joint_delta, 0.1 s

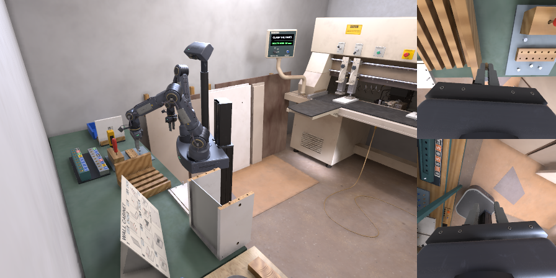R joints 64 0 -1 137 -19 26 -4, 153 -418 82, 0 0 -100, -71 -71 0, 34. L joints -27 30 -6 97 -17 61 44, 449 82 199, 1 -2 -100, 22 -97 2, 6. Torso joints 577. Base. Camera 414 1607 946, -25 -87 -43, -96 28 -1

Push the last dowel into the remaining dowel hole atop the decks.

L534429490541490515444494 B500500500
